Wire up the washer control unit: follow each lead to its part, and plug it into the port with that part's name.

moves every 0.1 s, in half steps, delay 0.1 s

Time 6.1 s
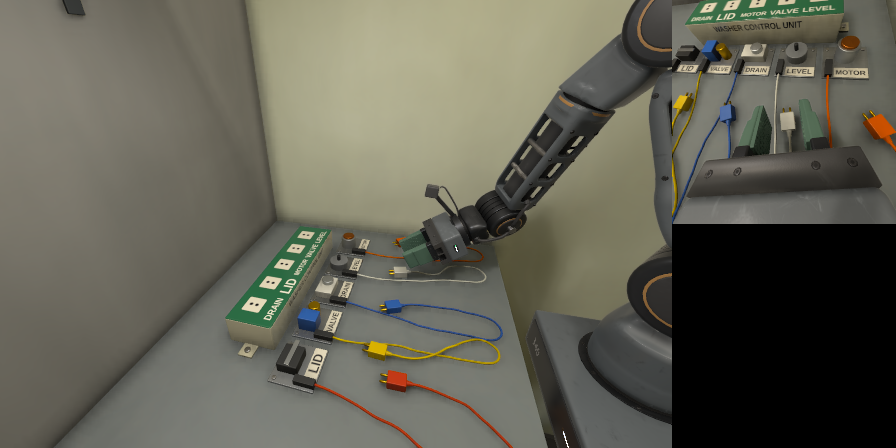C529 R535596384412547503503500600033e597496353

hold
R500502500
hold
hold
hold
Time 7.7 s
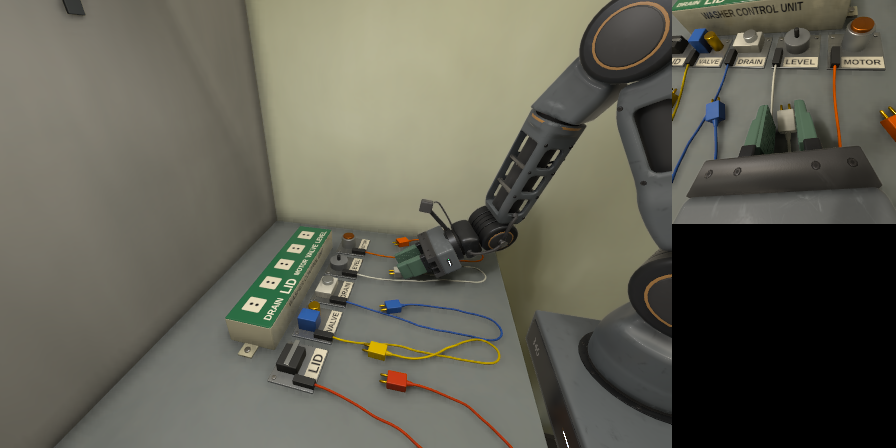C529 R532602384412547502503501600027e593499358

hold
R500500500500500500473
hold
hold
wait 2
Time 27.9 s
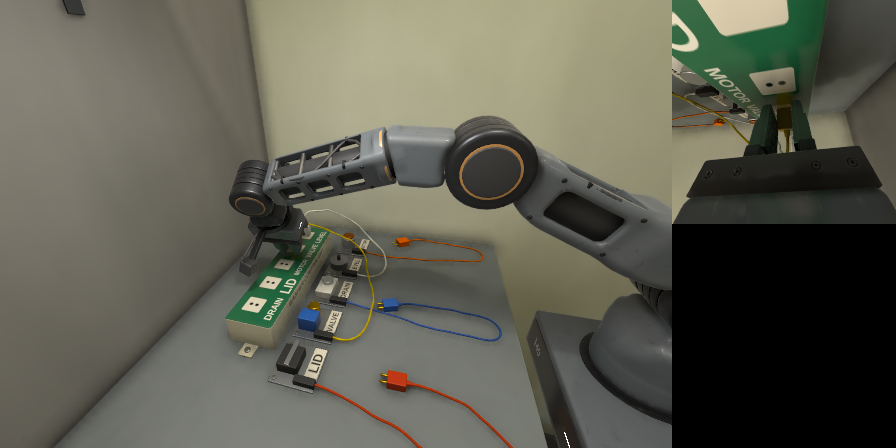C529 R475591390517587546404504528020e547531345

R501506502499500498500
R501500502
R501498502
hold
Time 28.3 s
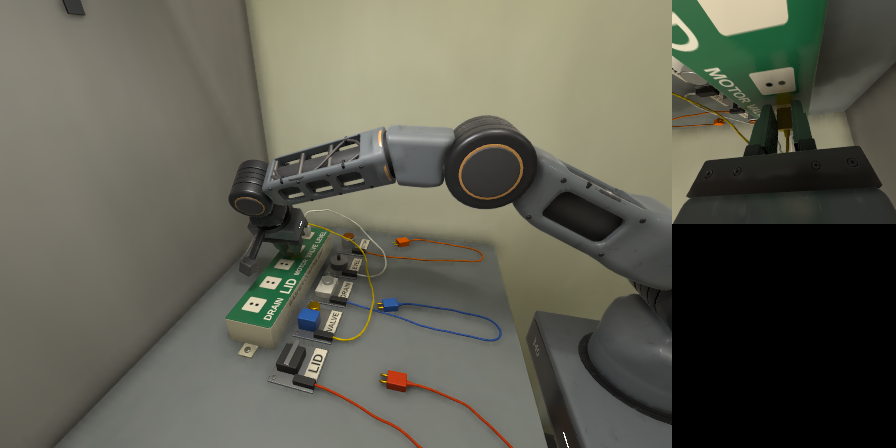C529 R475591390517587546404504528020e547531345

hold
R501500502502500499513
hold
hold
hold
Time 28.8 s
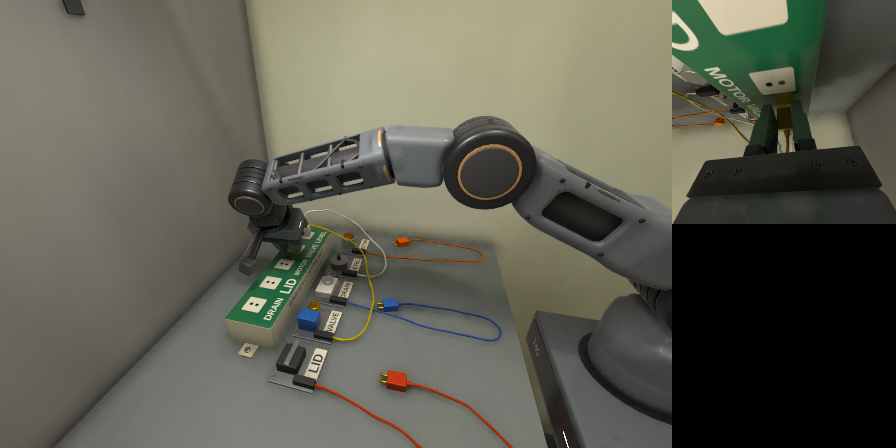C529 R475591390517587546404504528020e547531345

R500502500
hold
hold
hold
R498490496500500500523
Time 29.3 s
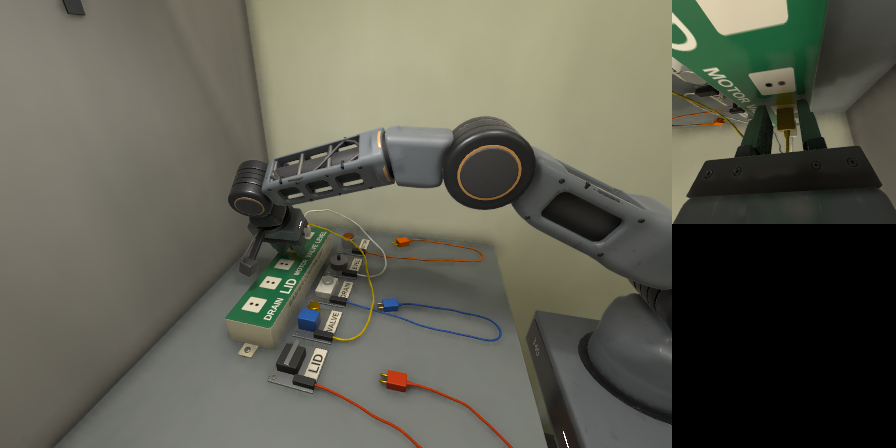C529 R475591390518587546404505528033e547531345

R500474491498500501500
R504442480496500502500
R513418469491500504500
R532414453471498510500
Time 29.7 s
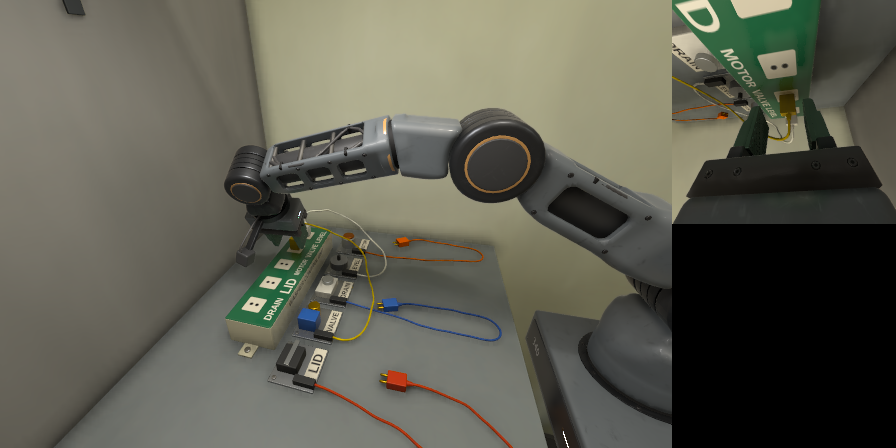C529 R476580386516589543404504528054e550525343

R549428442454494516500
R553448440444494522500
R548466440441496525500
R549478446440502528500
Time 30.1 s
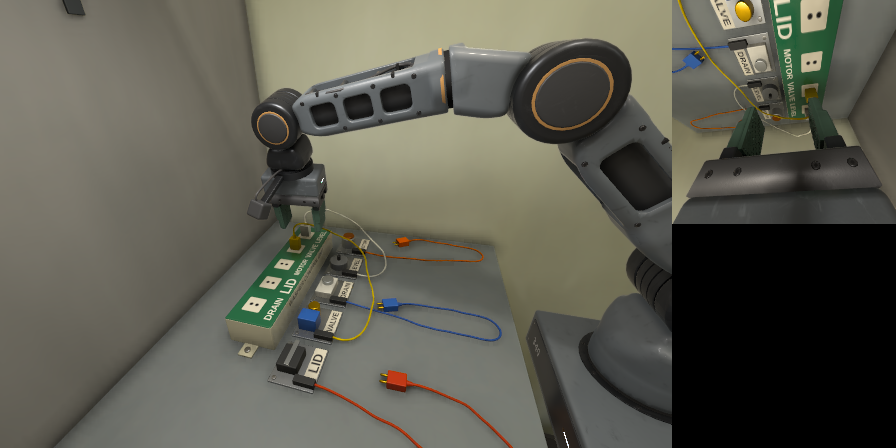C529 R487568374501600508403499523056e566508342

R558484455440508528500
R565494483445518528500
R569504512449530528500
R567512536454538528500
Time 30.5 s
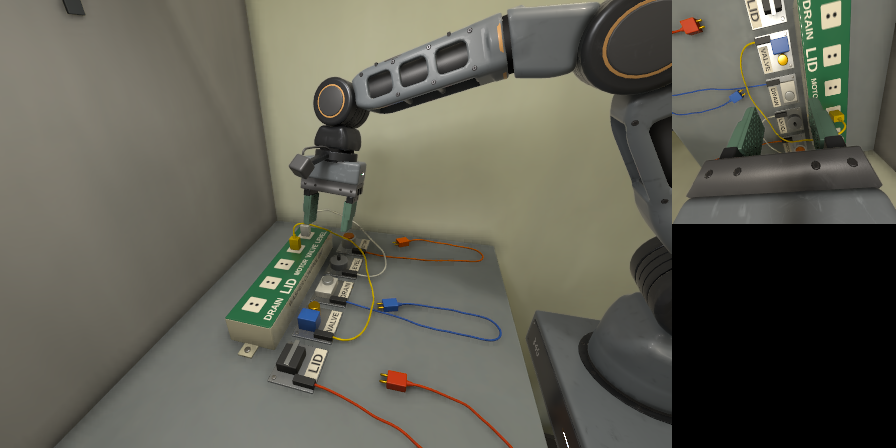C529 R500567369478593470408491538056e582498344

R561516545458542528500
R556518550464546527500
R553518552469548527500
R548520552472552525500
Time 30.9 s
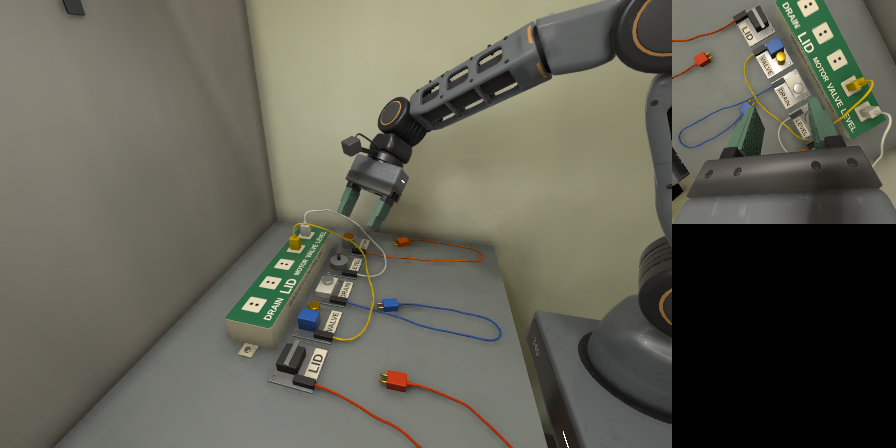C529 R512570379448575459428488569056e592495347

R547520553475554526500
R547520553479556524500
R546520555482558522500
R546524555486560521500
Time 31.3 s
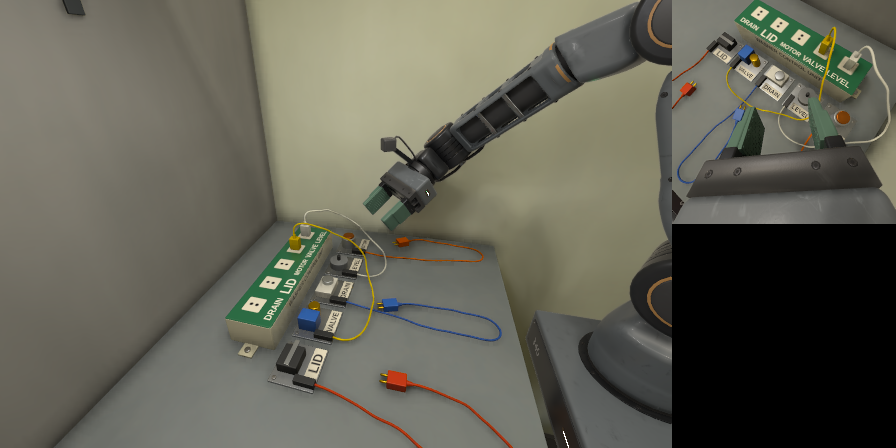C529 R522574391422557475465492593056e599494348

R547526557489560519500
R549528558492562515500
R550534560492564511500
R548548561491558504500
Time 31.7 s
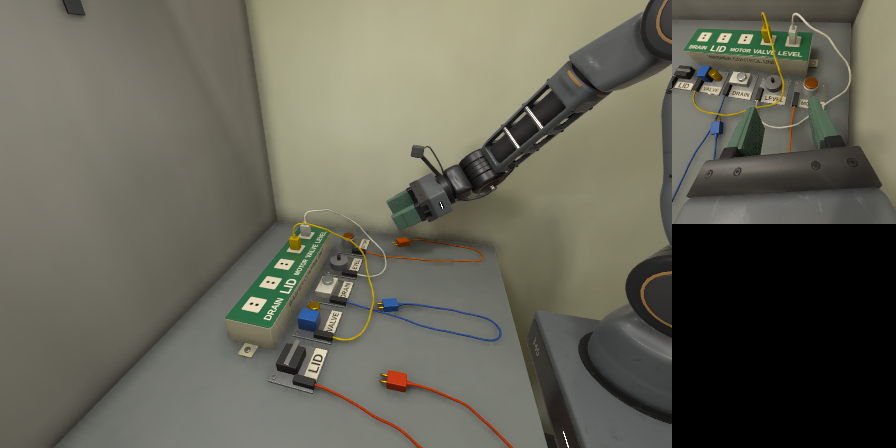C529 R533581403412547511510497599056e602493348

R545562558491550500500
R529568539496532500500
R513564518500516500500
R502546504
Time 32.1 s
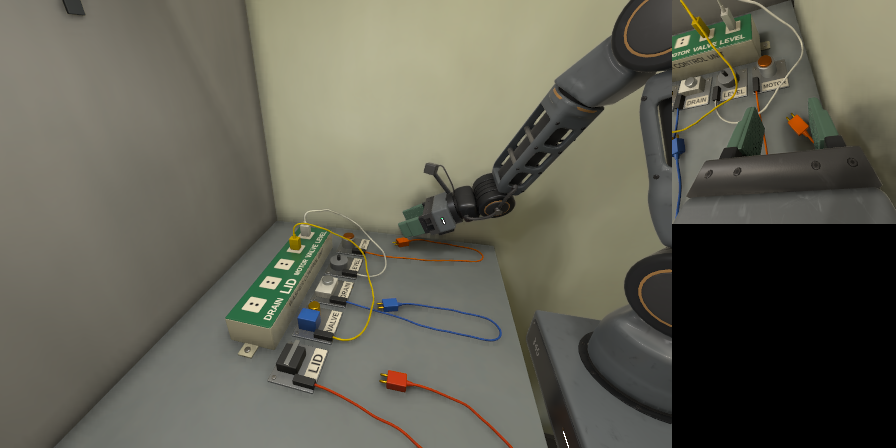C529 R539594412417547530535501594056e599497357

R498524501
R497508499
hold
hold
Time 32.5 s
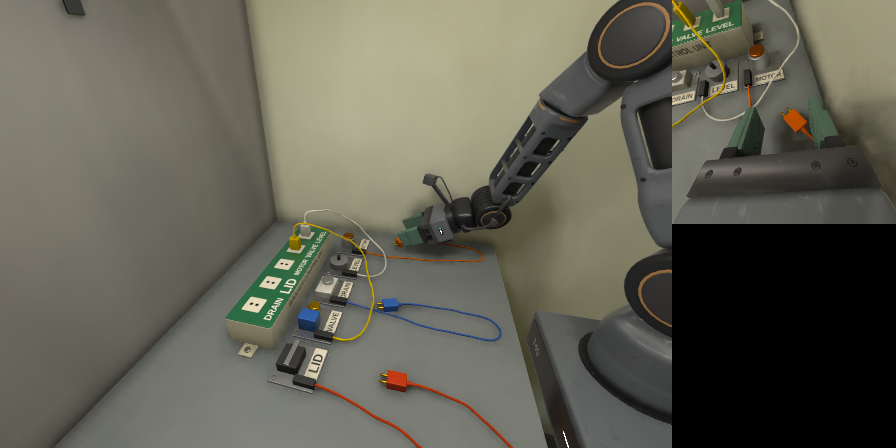C529 R539597412417547531535501594056e598499360

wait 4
R496504504
R489512510
R487520509
R489522505
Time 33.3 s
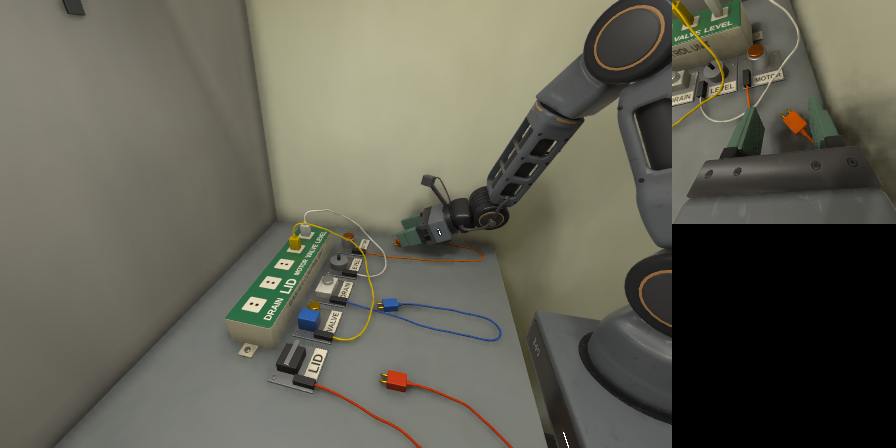C529 R538598412417547531535501594056e597500361

R495520503
R497514499
R500506491500498500500
R502502486500496500500
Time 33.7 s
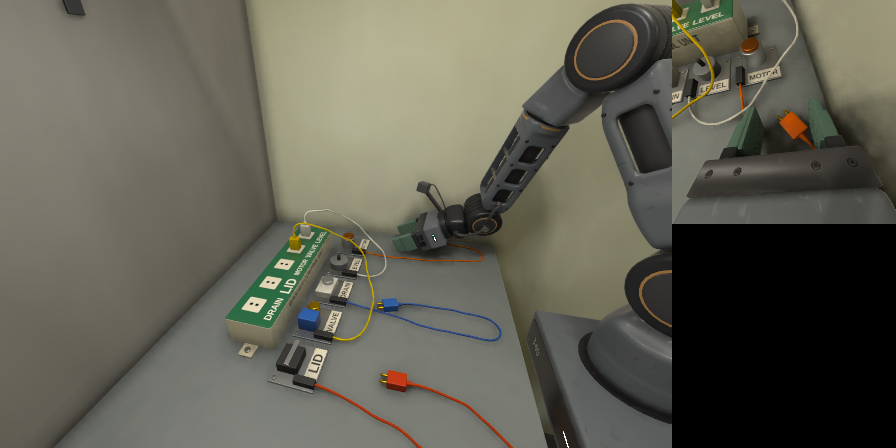C529 R537603413418547531535501594056e594502365

R503500483500494500500
R504500485499492498500
R502500490
R501500497500498500500
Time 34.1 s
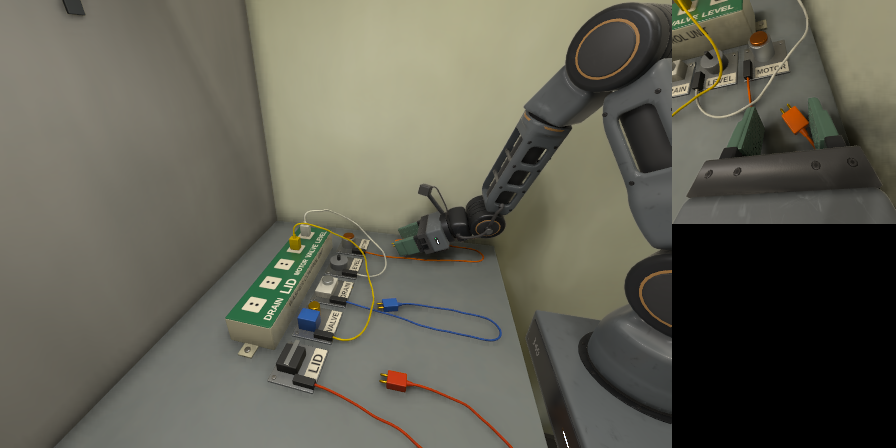C529 R537603410416548527531501595056e595502364

hold
hold
R494500501500490500460
R490500503500482500460
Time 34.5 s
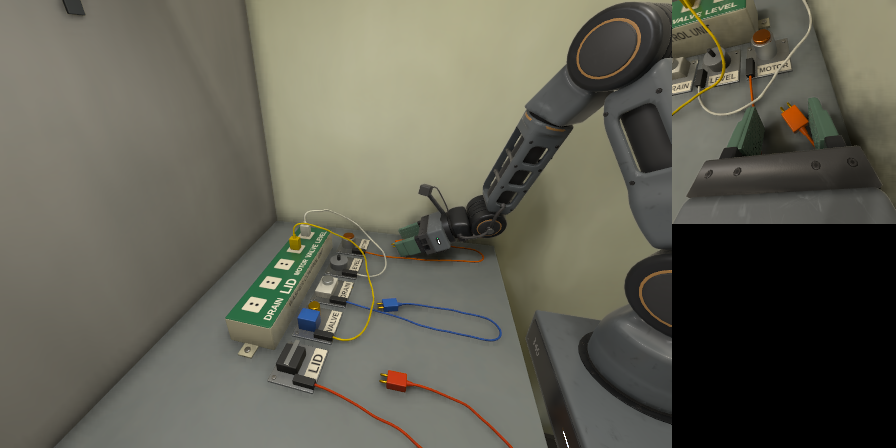C529 R537603410416548524528501596056e595502365

R495500503500486500460
hold
R500500500500500500460
R500502500500500500460
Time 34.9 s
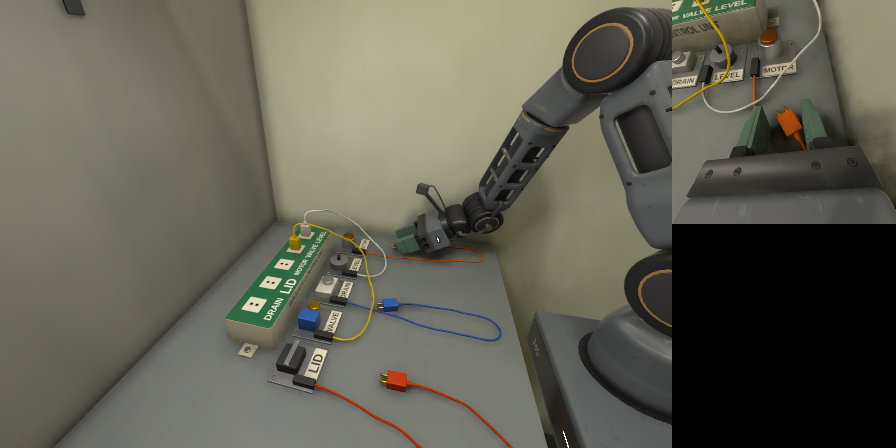C529 R536603410414548519522501598036e595503366

hold
hold
hold
R500490500
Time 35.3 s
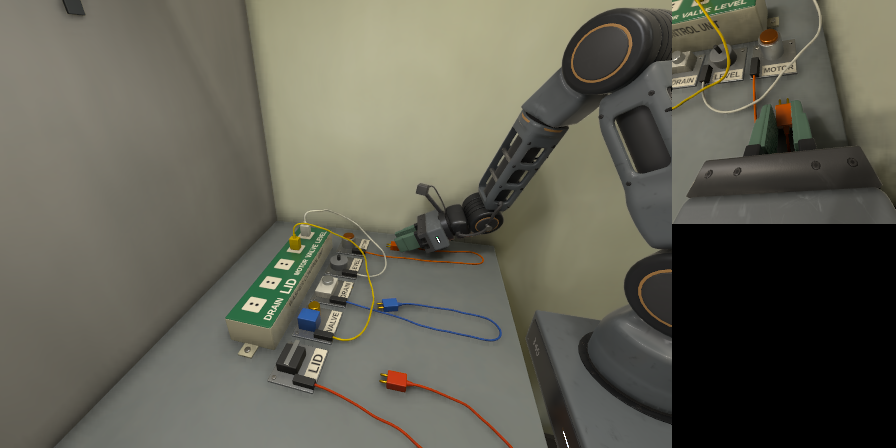C529 R536603410414548519522501598020e595503366

R499474498
R490444485501494502500
R481422467501482502500
R469426446501464497500
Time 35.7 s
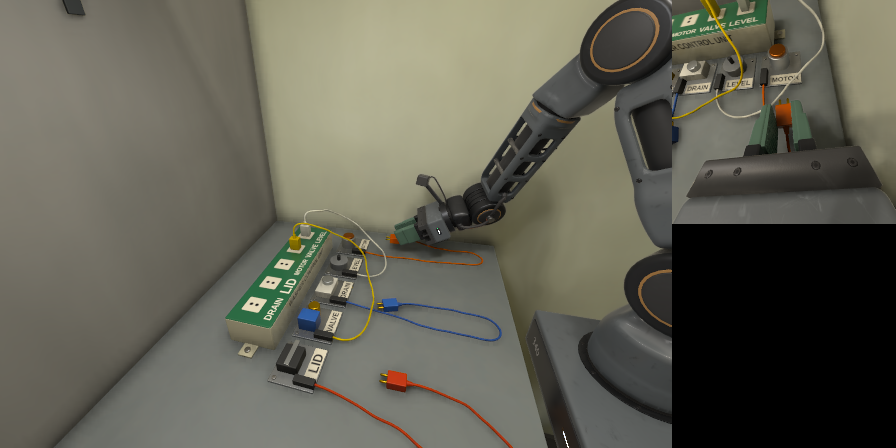C529 R535595408413547516519500598020e597500361

R459442431502446495500
R455456429504438489500
R459464431506436486500
R460470435509438482500
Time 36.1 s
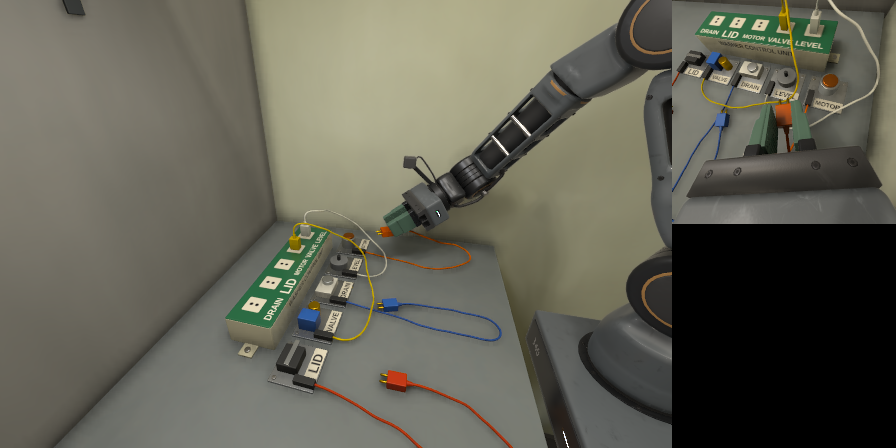C529 R527583394416552484481498598020e599495352

R460472438512440479500
R460474439515444477500
R460476439519444475500
R460476439522446473500
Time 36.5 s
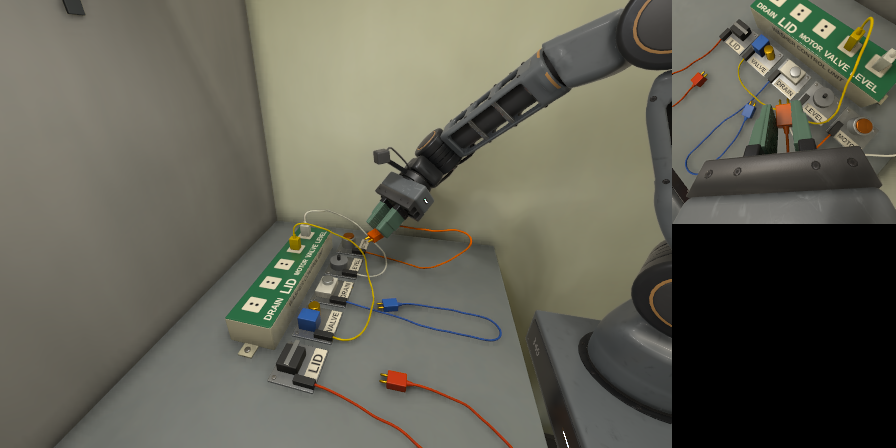C529 R517576379443570456436496577020e593495348

R461476441527450473500
R459476440531452473500
R458478443534454474500
R452478448539458476500
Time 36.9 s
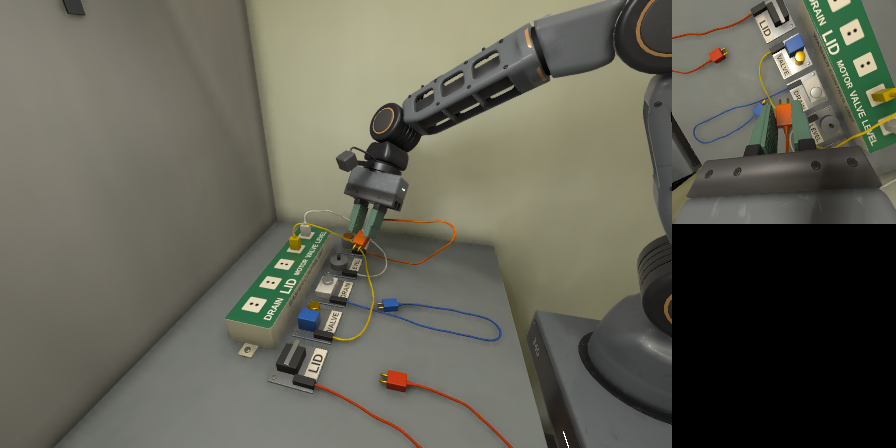C529 R510572368471586457415497552020e589496345

R447480462544464476500
R449490501549476473500
R451504540553486471500
R450512556556494474500
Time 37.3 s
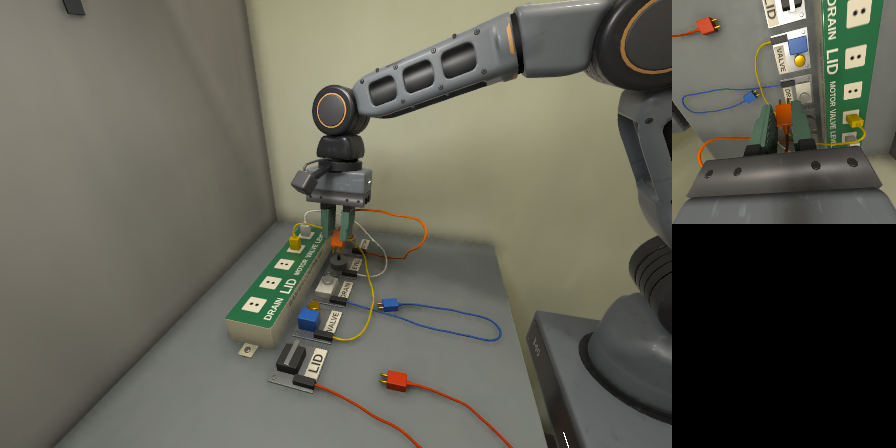C529 R498569366500600490405503530020e575501341

R444514553560498477500
R426514540563498484500
R412516526560498490500
R414526516546498493500
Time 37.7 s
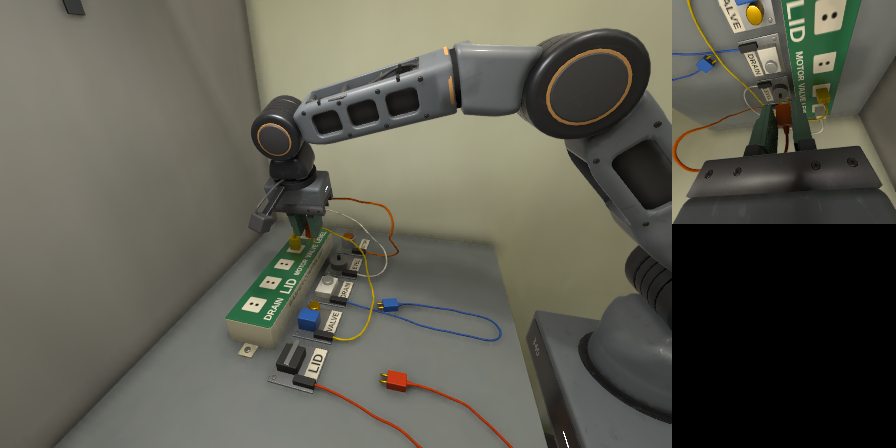C529 R482572374512593534404502530020e558514339

R428538512526498494500
R454552510512500496500
R477558507
R494542505
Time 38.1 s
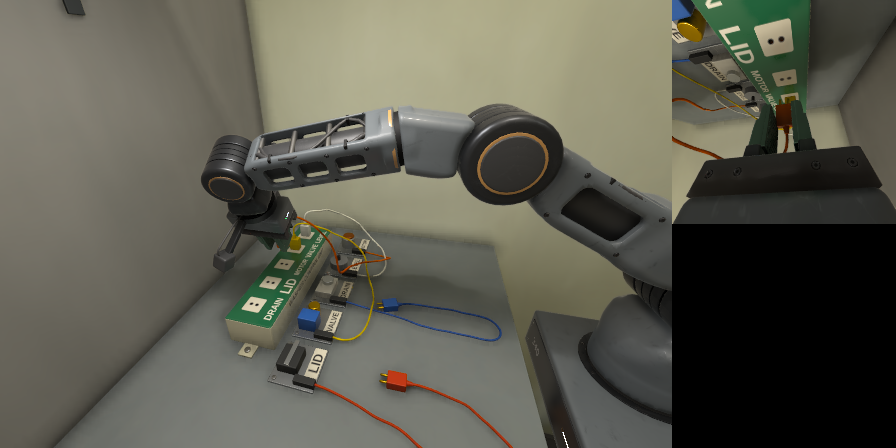C529 R472580376515588545404501530020e548526338

R497524504
R501508502
hold
R500500500
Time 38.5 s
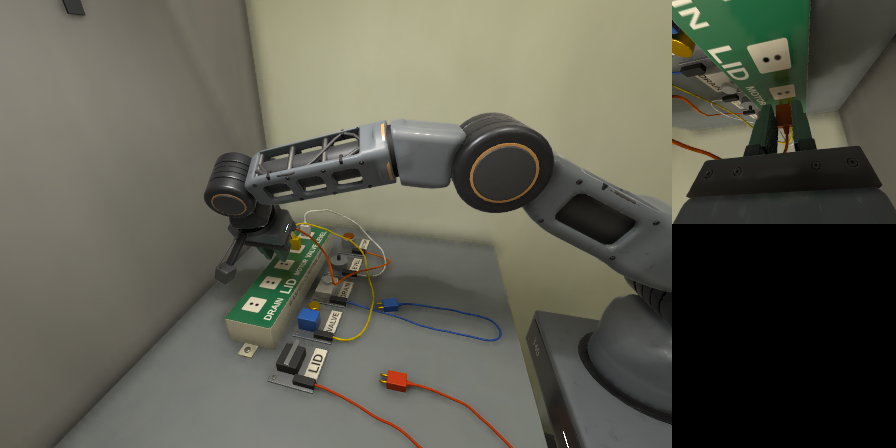C529 R471585376515588545404501529020e546529338

R500500500
hold
hold
R500500500502500499500
hold
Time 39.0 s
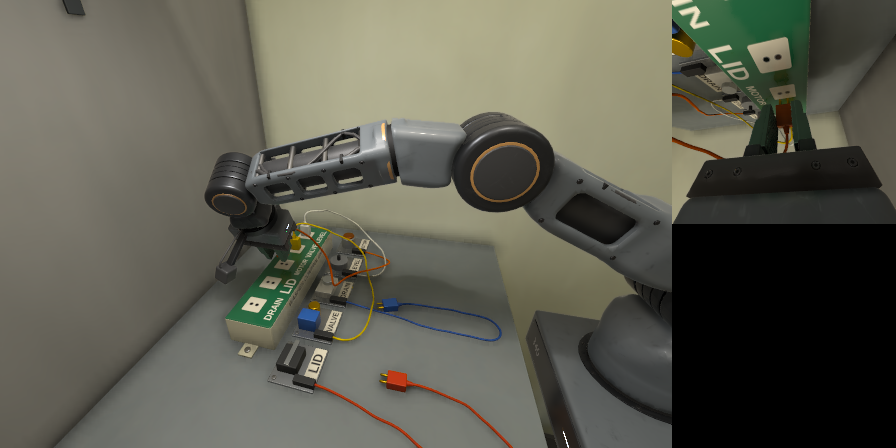C529 R471585376515588545404501529020e547529338

hold
hold
R500502500
R501504502
R499506503498498501500
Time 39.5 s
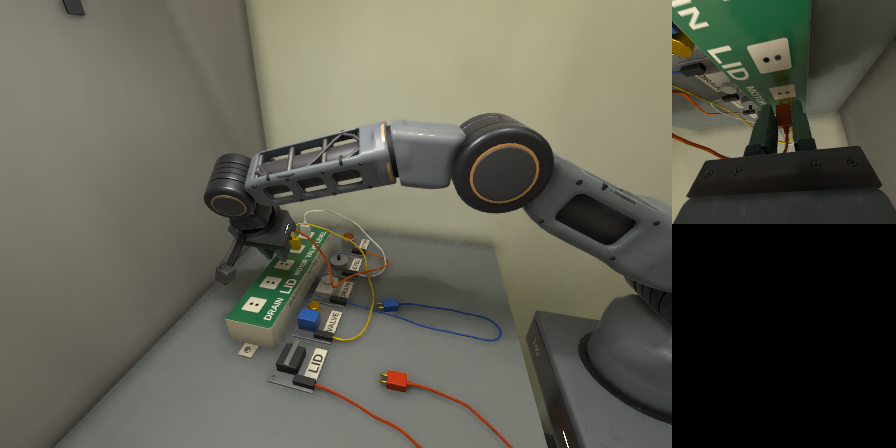C529 R471585376515588545404501529020e546529338

R498508501
R500508500500500500500
R500508500
R500506500
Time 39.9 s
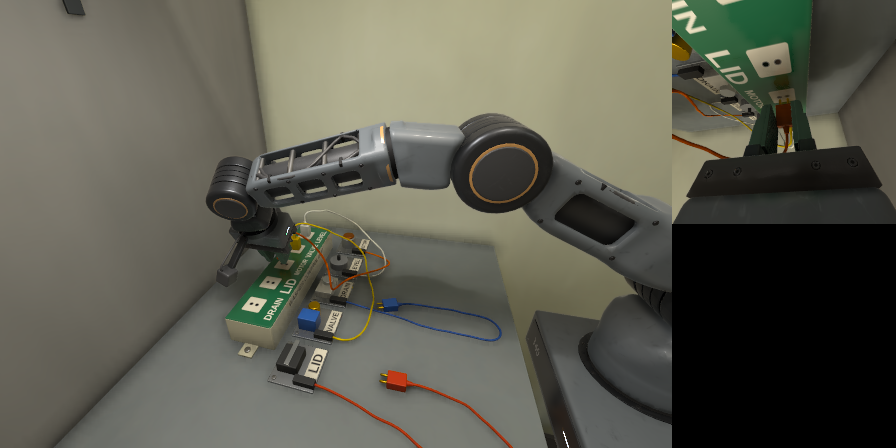C529 R471587377514588545404501529020e546529339

R500506500
R502508499
R502508499
hold
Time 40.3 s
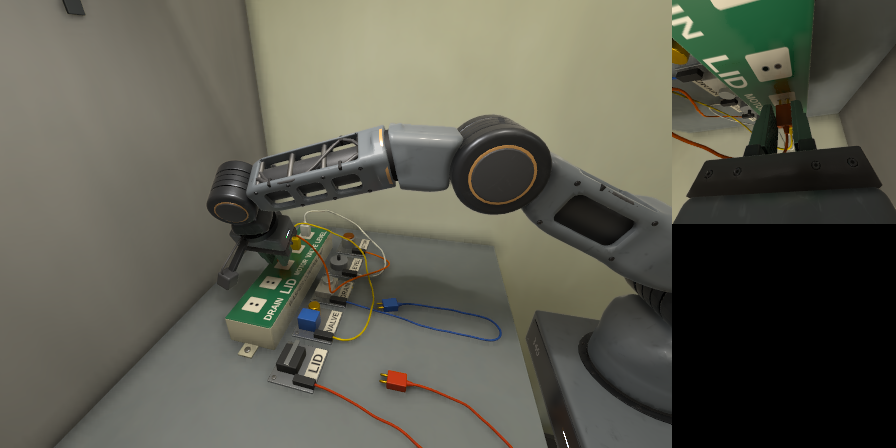C529 R471588377514588545404501529020e546530338

R500502500
hold
hold
R500510500497500499500
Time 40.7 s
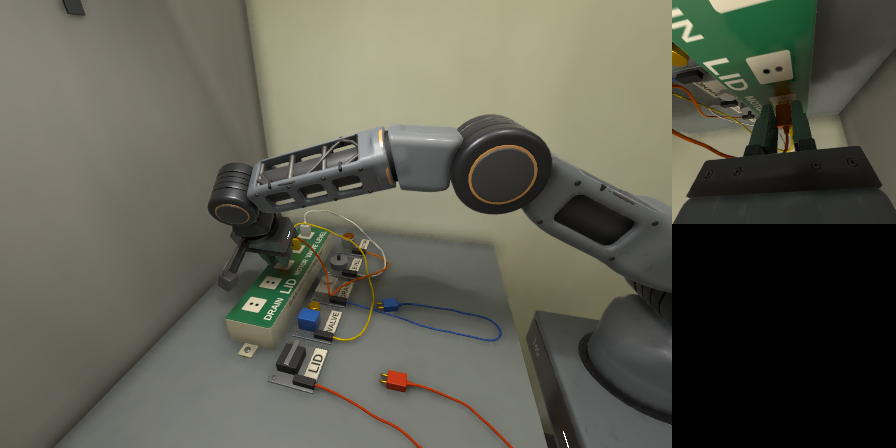C529 R471588377514588545404501529020e546530338

R503518501496500500500
R503524501
R503524501497500499500
R503528501
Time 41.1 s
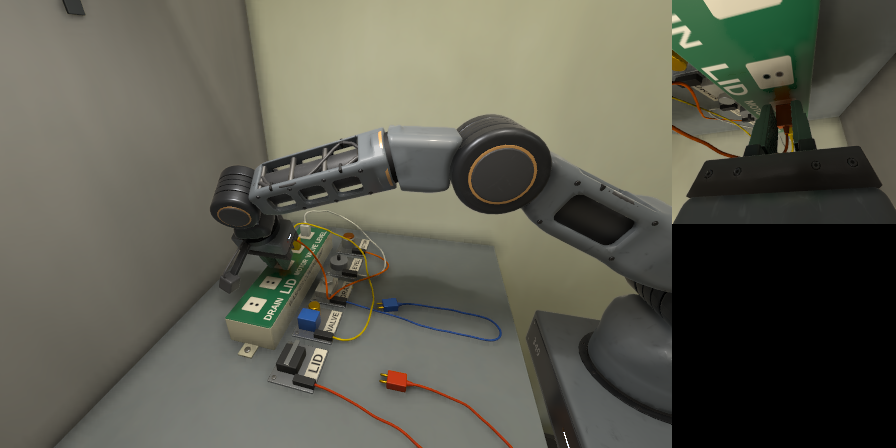C529 R471590377514588545404500528020e546530339

R503532501495500498500
R503534501
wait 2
R503524501495502498500
R500514500
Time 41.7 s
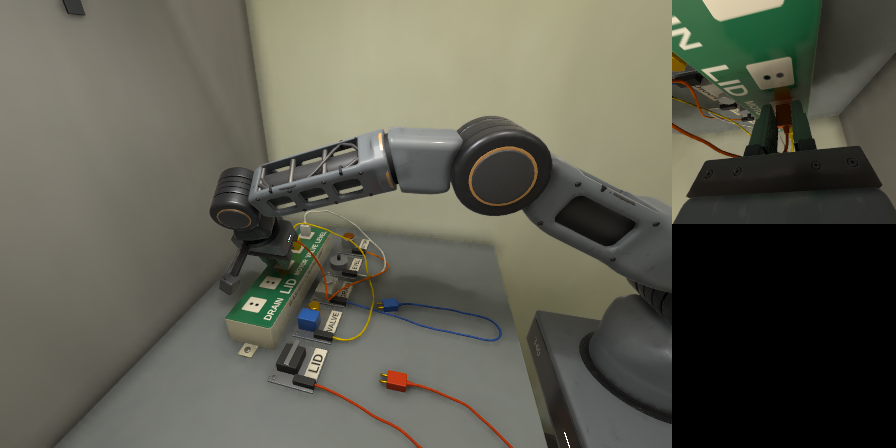C529 R471590377514588546404501528020e546530338

R500506500497500499500
R500500500498500501500
R500498500
hold
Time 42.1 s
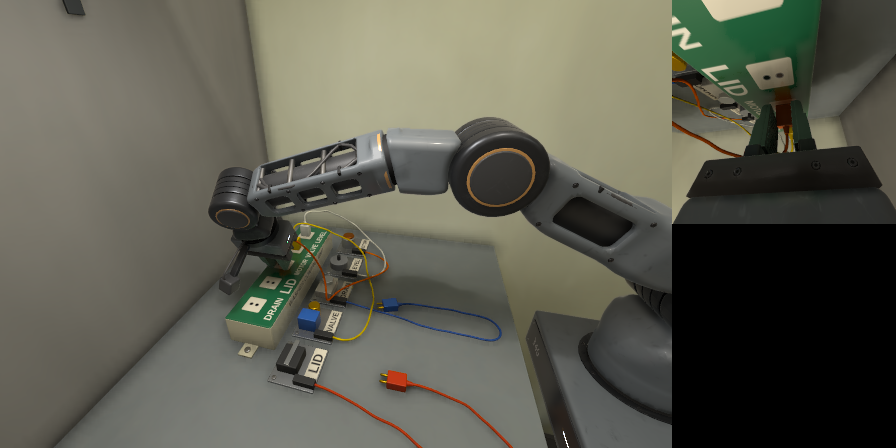C529 R471590377515588545404501529020e546530339

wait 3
R499496498
hold
hold
R499498498501500502513
R499500498
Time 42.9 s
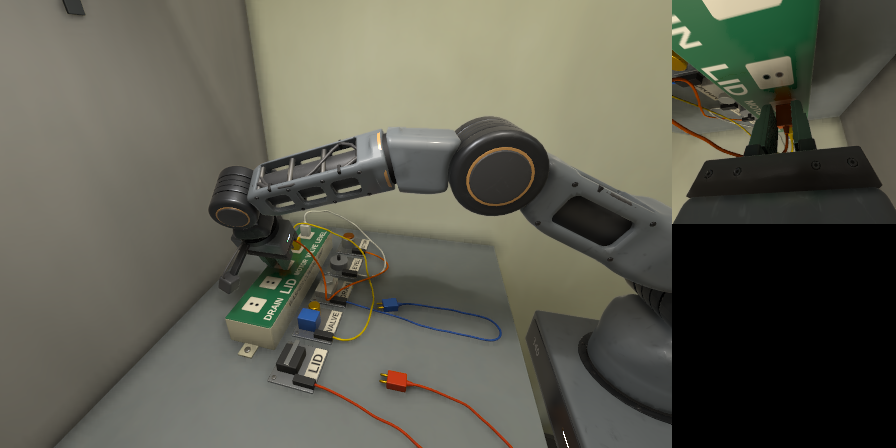C529 R471590377515588545404501529020e546530339

R499500498500500500500
hold
hold
hold
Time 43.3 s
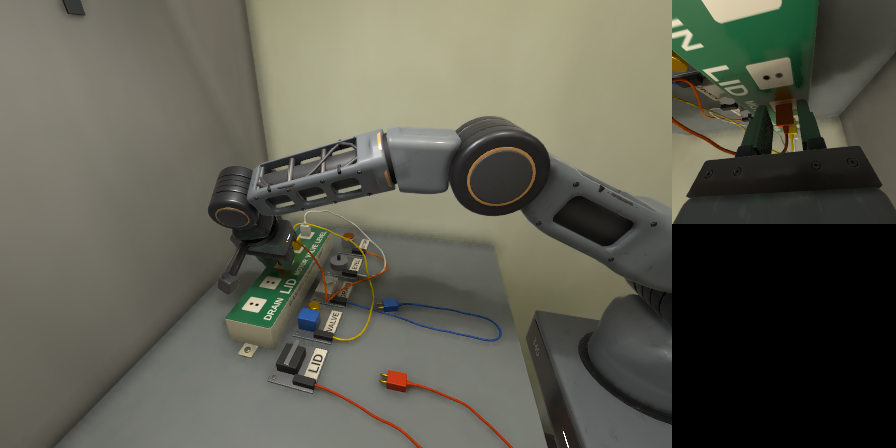C529 R471590376514588545404501529033e546530338

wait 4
R501502502
hold
hold
hold
R499490498500500500513
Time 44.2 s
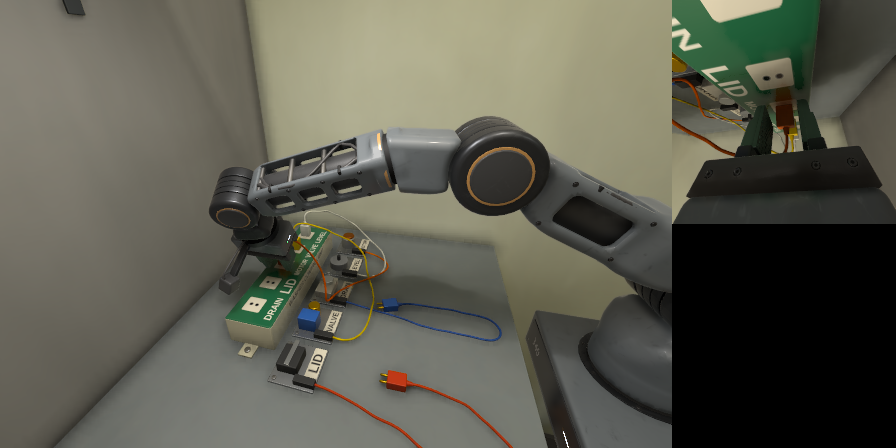C529 R471590377514588545404501529033e546530339

R499476494
R504446482497502504500
R511422472492504511500
R526428467482506522500
